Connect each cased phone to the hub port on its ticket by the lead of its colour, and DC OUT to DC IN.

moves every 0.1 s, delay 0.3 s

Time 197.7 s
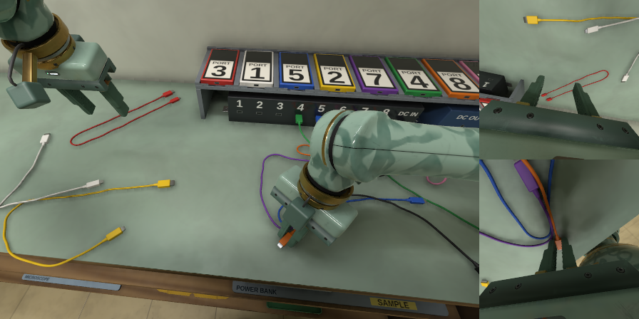C552 R523602284480597483569501427011e606552285 L441568330502597526400500508055e380529277 E506552

R510492503499501499500
R521481509500506500500
R531472514500511500500
R539472517499520500500
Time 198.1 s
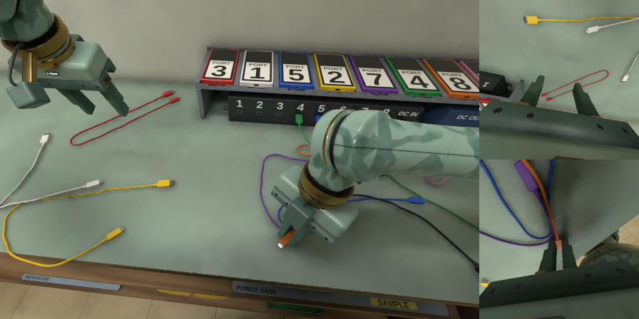C552 R525600284481597482568500427011e608551284 L441568330502597526400500508055e380529277 E506552

R543476520499528500500
R543480521500533500500
R542484520500535500500
R540486519500536500500
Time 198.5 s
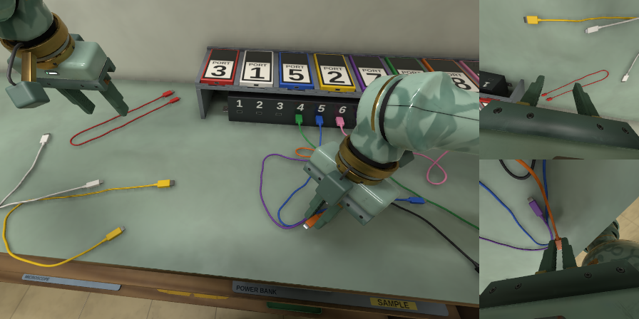C552 R539590291477596487549500413011e622542272 L441568330502597526400500508055e380529277 E506552

R539488519500537500500
R539489520500536500500
R540490520500536500500
R539490519500536500500
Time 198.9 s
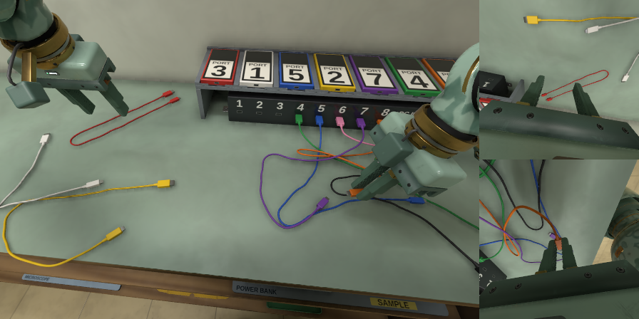C552 R557583300473596501497500400011e632537257 L441568330502597526400500508055e380529277 E506552

R540491519500536500500
R541492520500536500500
R542492521500536499500
R543492522501536499500
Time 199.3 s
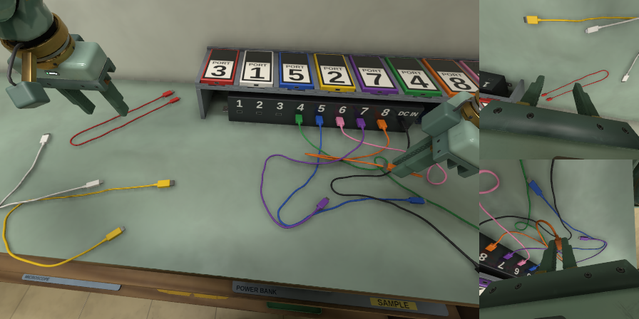C552 R577578311478596516438499421011e637535248 L441568330502597526400500508055e380529277 E506552

R545492523501536500500
R548494525500535500500
R549495528500532499500
R547496530501525499500
